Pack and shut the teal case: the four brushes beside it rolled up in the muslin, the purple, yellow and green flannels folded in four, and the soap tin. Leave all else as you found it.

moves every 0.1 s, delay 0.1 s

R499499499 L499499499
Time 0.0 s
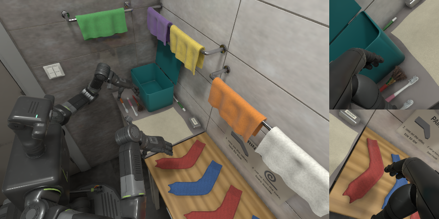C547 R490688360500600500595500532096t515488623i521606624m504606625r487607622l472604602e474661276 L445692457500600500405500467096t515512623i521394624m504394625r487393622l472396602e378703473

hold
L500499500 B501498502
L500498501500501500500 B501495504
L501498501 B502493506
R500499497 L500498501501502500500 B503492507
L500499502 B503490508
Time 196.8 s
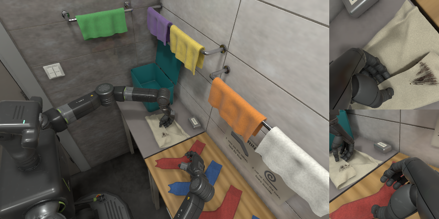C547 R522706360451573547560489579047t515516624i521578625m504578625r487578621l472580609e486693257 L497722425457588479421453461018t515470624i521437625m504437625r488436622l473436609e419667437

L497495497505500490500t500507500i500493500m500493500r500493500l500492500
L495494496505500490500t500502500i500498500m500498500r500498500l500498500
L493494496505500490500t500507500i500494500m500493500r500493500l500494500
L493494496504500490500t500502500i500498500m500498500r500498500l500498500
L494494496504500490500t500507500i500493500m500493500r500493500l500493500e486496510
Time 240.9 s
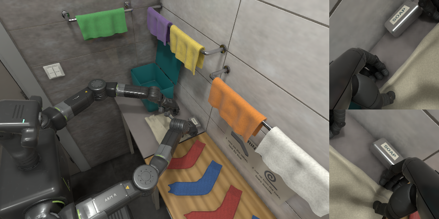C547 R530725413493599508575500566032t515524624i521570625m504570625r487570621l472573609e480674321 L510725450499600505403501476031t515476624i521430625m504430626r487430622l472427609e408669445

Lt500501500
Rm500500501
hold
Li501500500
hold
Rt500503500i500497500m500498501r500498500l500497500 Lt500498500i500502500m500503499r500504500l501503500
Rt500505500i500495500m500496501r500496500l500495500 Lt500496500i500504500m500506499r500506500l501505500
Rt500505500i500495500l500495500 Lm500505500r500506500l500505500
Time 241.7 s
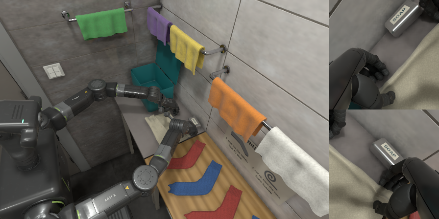C547 R530725413494599508575499566028t515526624i521568625m504569625r487568621l472570609e480674321 L510725450499600505403501476029t515476624i521431625m504433625r487433622l473430609e408669445

R499502498t500505500i500495500m500495500r500496500l500495500 Lt500495500i500505500m500504500r500506500l500505500
Rt500504500i500495500m500495500r500496500l500495500 Lt500495500i500504500m500504500r500506500l500505500
R499503498t500504500i500495500m500495500r500496500l500495500 Lt500494500i500504500m500505500r500506500l500505500
Rt500504500i500495500m500495500r500496500l500495500 Lt500493499i500505500m500504500r500506500l500505500
Rt500504500i500495500m500495500r500496500l500495500 Lt500492499i500505500m500505500r500506500l500505500
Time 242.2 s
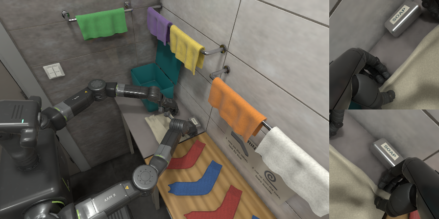C547 R530725413494599508575499566014t515532625i521560626m504563625r487562621l472562609e480674321 L510725450499600505403500476019t515473625i521438625m504440625r487442622l472438609e408669445

Rt500505500i500494500m500496500r500496500l501495500 Lt500492499i500505500m500505500r500506499l500506500
Rt500505500i500494500m500496501r500496500l501495500 Li500505500m500505500r500506499l500506500
Rt499505500i500494500m500496501r500496500l500495500 Lt500496500i500505500m500505500r500506500l500506500
Rt499505499i500494499m500496500r500496500l500496500 Lt500496500i500506500m500505500r500505500l500506500
R498502498t500506499i500493498m500495500r500496500l500495500 Lt500496500i500507499m500505500l501506500
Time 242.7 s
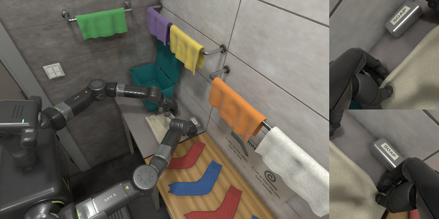C547 R530725413494599508575499566002t515538625i521552626m504557625r487556621l472554609e480674321 L510725450500600505403501476004t515464624i521443626m504448625r487451622l472447610e408669445

Rm500495500r500496500l500495500 Lt500495500i500508499m500505500
Rt500501499r500496500l500496500 Lt500495500i500508498m500504500
Rt500501499i500498499m500495500r500495500 Lt500494500
R499503498m500495500r500495500 Lt500495499
Rm500495500 Lt501487495i498509497m500505497
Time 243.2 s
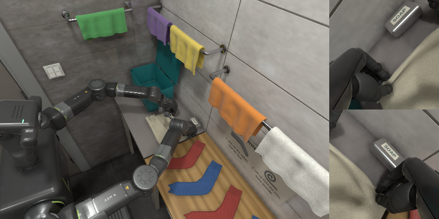C547 R530725413494599508575499566000t515536625i522551626m504551625r487549621l472549609e480674321 L510725450500600505403501476000t515462625i522449626m504450627r487453621l473451609e408669445

Rt500505499m500500499 Lt502479492i498513495m500508496
Rt501513496i499494498m500499499 Lt502477491i498514495m501508496
Rt502520493i498490496m500497498
Rt502522491i498488495m500495498 Li497514494
Lt502476491
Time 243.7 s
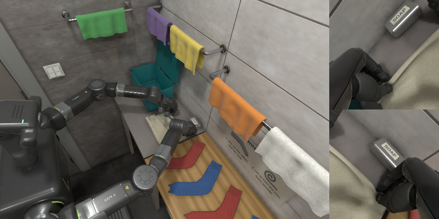C547 R529725413493599508575500566000t515540624i520552626m504550625r487547621l472549609e480674321 L510725450500600505403501476000t515462625i521450625m505452626r487453621l473451609e408669445

Rt502519492
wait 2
R499500498 L498501499
R499498497 L498499498
R498495497 L497496498
R497491497i500487495 L497492497500499501500
R497489497m501496498 L497489497
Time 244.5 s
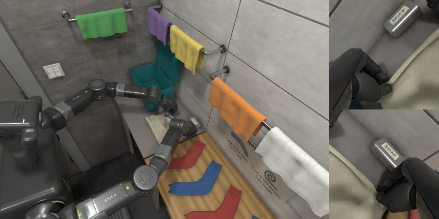C547 R529724412493599508575500566000t515540624i520552626m503550625r487547621l472549609e481674320 L509724450499600505403500476000t515462625i519450625m505451627r487453621l473451609e408668445

R497488498500500500500t502516494i499489496 L497488496
R497490498t501510497i499492497m501498499 L497491497
R497493499t500508498i499493498 L498494498
hold
R499498498
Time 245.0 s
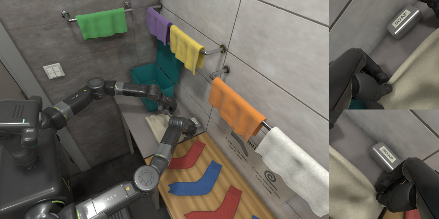C547 R528720412493599508575500566000t515540624i522552626m504550625r487547621l472549609e481672319 L508720449498600505403500475000t515462625i519450625m505451627r487453621l473451609e407667446

Rt500509497i499492497 L500498498
hold
hold
hold
R497496498 L496495498
R494492496501500499500 L493491496500501498500
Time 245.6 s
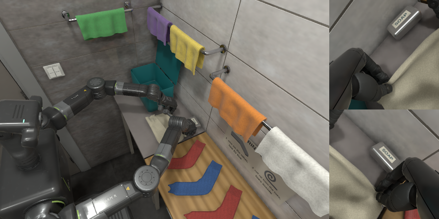C547 R528720412493599508575500566000t515540624i522552626m504550625r487547621l472549609e481671319 L509720449498600505403500475000t515462625i519450625m505451627r487453621l473451609e407666446

R491487494502500498500 L489485495501501497500
R488484492503500497500 L487481493501500496500
R487482492503500497500 L486480492501500496500
R486484492503501497500 L484482492500501497500
R485487492502501498500 L482484492501501497500
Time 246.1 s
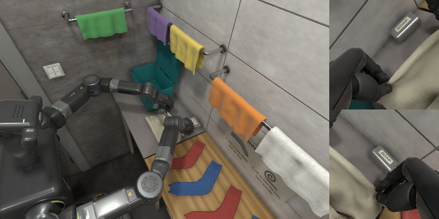C547 R523713410497599511575494566000t515540624i522552626m504550625r487547621l472549609e486669310 L503712447504600506403506476000t515462625i519450625m505451627r487453621l473451609e398664451

R483489491502500498500 L481486491501500497500
R483490490502500498500 L480488489501500497500e480495508
R483491489502500498500 L480490489500500497500e481495507
R482493489502500498500 L479491489500500497500
R482494490502500498500 L479492489501500497500
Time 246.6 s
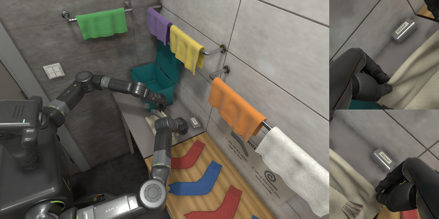C547 R515708406502599515575489565000t516540624i522552626m504550625r487547621l472549609e489667302 L494707442510599507404512476000t515462625i519450625m505451627r487453621l473451609e388661455

R482497490502501497500 L478496488501500497500
R482499490503501497500 L478500488501501496500
R482502489503500497500 L478503488501501496500
R481503489503500497500 L478505488501500496500
R482504489503500497500 L479506489501500496500
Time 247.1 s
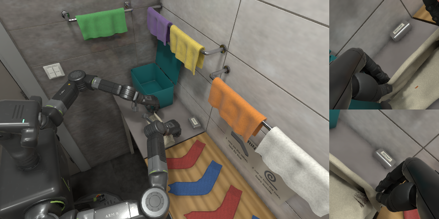C547 R506708401507598520575482563000t516540624i522552626m504550625r487547621l472549609e491667296 L483706437517598509404519477000t515462625i519450625m505451626r487453621l473451609e377664458

R482506490503500497500 L480508489501500496500
R483508490503501496500 L481511490501500495500
R483509491504501496500 L482514490501500495500
R485511491504500496500 L483515491502501495500e484508501
R486512491504500496500 L485516492502501495500e484507501
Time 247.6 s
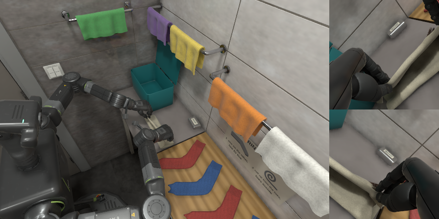C547 R498712397514596526574473561000t516540624i522552626m504550625r487547621l472549609e492672291 L474712433525596511406527477000t515462625i519450625m505451626r487453621l473451609e368668459

R489510493503501496500 L488514493501500495500
R492508495503501497500 L491511495501500496500
R496504497 L495506497
L498502498500500499500
hold
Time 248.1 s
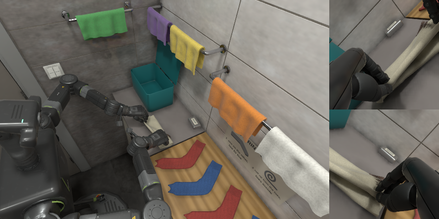C547 R494716395519594530573466559000t516540624i522552626m504550625r487547621l472549609e492676290 L469718431531594513408534479000t515462625i519450625m505451626r487453621l473451609e364671459

L500498499
R499499499500500499500
hold
R499499499
hold
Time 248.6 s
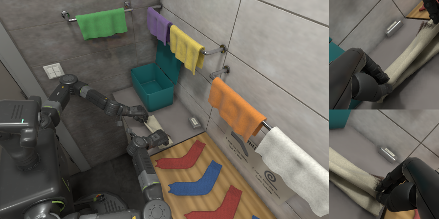C547 R494716395519594530573466559000t516540624i522552626m504550625r487547621l472549609e491676290 L470718431532594513408534478000t515462625i519450625m505451626r487453621l473451609e364671459

hold
hold
hold
hold
hold
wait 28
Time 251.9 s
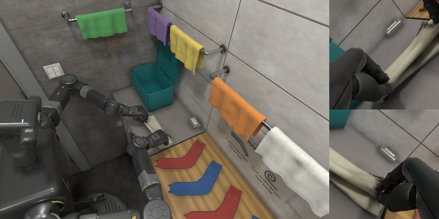C547 R494716395519594530573466559000t516540624i522552626m504550625r487547621l472549609e491676290 L470718431532594513408534478000t515462625i519450625m505451626r487453621l473451609e364671459

hold
hold
hold
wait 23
R499501498 L499502498
R498503498 L498505498501500500500
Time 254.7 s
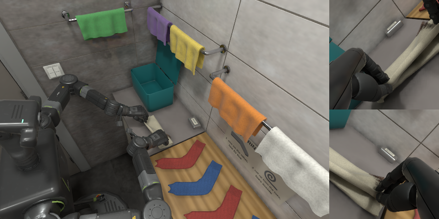C547 R494716395519594530573466559000t516540624i522552626m504550625r487547621l472549609e491676290 L469718431532594513408534478000t515462625i519450625m505451626r487453621l473451609e364671459

R498505497 L498507497
R498504498 L498506498501500499500
R499503498
L499500499
hold
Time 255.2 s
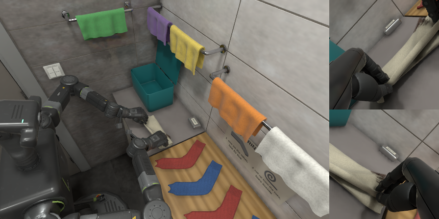C547 R493719395519594530573466559000t516540624i522552626m504550625r487547621l472549609e491677290 L469721430532594514409535479000t515462625i519450625m505451626r487453621l473451609e363672459

hold
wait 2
Rt500506498i499496499m500501500r500503501l500503501 Lt502481493i501509497m499504497r500497501l499497500
Rt500497499i499504499m500508500r500508500l499510501 Lt501495497i502498500m499493499r500489501l499492500
Rt500490500i499511500m500512500r500512500l499517501 Lt500507499i501490501m500490499r500486500l499486500
Rt500489500i499514500m500513500r500515501l500513500 Lt500510499i500486500m500485500l500485500
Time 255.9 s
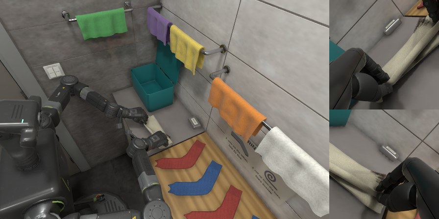C547 R493719395519594530573466559000t515539624i521553626m504554625r487552622l472556610e491677290 L469721430532594514409535479000t515462625i521449626m504448625r487446622l472446609e363672459

Ri500510500r500511500l501506499 Lt500511500i500486499m500489500r500492500l500491500
Ri500503499l501503499 Lt500505500i500492499r500495500l501495500
Li500498500
hold
hold
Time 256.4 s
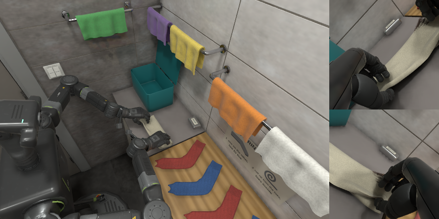C547 R493719395519594530573466559021t515529624i521564625m504565625r487565621l472567609e491677290 L469721430532594514409535479021t515471624i521435626m504435625r487435622l473433609e363672459

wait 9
R499492498 L499492498500500501500
R499484497 L499485498499500502500t500501500i500499500m500499500r500499500l500499500
R499478494501499500500 L500480497499500503500
R500478491 L501480497498499504500t500502500i500497500m500497500r500497500l500497500
R502482489 L504483496498498504500t500503500i500497500m500497500r500496500l500496500
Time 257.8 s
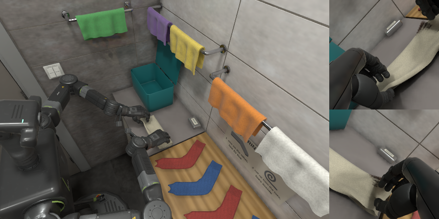C547 R493713394519593530573466560021t515529624i521564625m504565625r487565621l472567609e492673288 L469715430529595512408532478023t515472624i521435626m504434625r487434622l473432609e364669459

R502486488 L506488496499498504500r500497500l500497500
R503490486499499500500 L506493495499498504500t500505500i500496500m500496500r500496500l500496500
R502491486499499499500 L506493495498498503500t500503500i500498500m500498500r500498500l500498500
R503491486 L506493495498498503500t500505500i500495500m500495500r500495500l500495500
R502491486 L506493496499498503500t500502500i500498500m500498500r500498500l500498500e513492499
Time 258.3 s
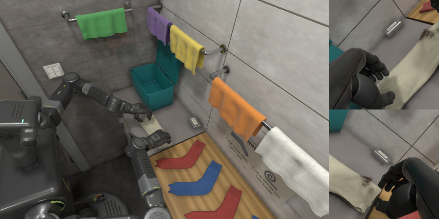C547 R494707388519593530572466561021t515529624i521564625m504565625r487565621l472567609e493670282 L471711428523597510407525474032t515477624i521430626m504430625r487429622l473427609e371667459

R503491486499499500500 L506493495499498503500t500506500i500494500m500494500r500494500l500494500
R502491486 L506493496498497503500t500502500i500498500m500498500r500498500l500498500
R503490486500499499500 L507493496498497503500t500507500i500494500m500494500r500494500l500494500
R502491486500499499500 L507493496498498503500t500502500i500498500m500498500r500498500l500498500
R502491486 L506493495499498503500t500507500i500493500m500493500r500493500l500494500
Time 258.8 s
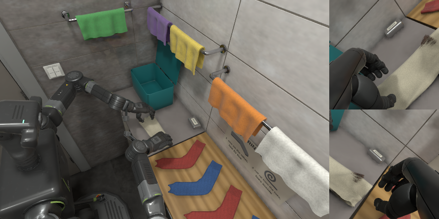C547 R496703381520593530571465562021t515529624i521564625m504565625r487565621l472567609e493667275 L475708426517598508407519469046t515484624i521423626m504423625r487422622l472420610e377664458

R502491486499499500500 L506494495499498503500t501502500i500498500m500498500r500499500l500498500
R502491486 L506495495499498503500t501506500i500494500m500494500r500494500l500494500
R503492487499499499500 L506496496498498503500t500502500i500498500m500499500r500499500l500498500
R503493488 L506497495498498502500t500507500i500493500m500494500r500493500l500494499
R503493489499499499500 L506499495499498502500t500502500i500498500m500498500r500498500l500499499
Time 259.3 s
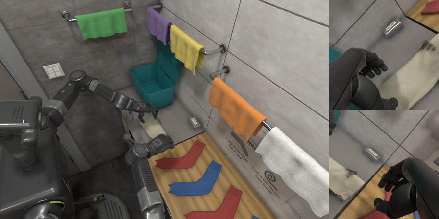C547 R497699375520594529569466563021t515529624i521564625m504565625r487565621l472567609e493665268 L478706424511599506407513465057t515489624i521417626m504417625r487417622l472414610e383662457

R503493489 L505500495499498502500t500507500i500494500m500493500r500493500l500495499
R503492489499499499500 L505501495499498502500t500502500i500498500m500498500r500498500l500498500
R502493489 L505500495499498502500t500507500i500493500m500493500r500493500l501496499
R502493489499499499500 L506500495499498502500t500502500i500498499m500498500r500498500l500498499
R503493489 L506500496499498502500t500507500i500493499m500493500r500493500l500494497
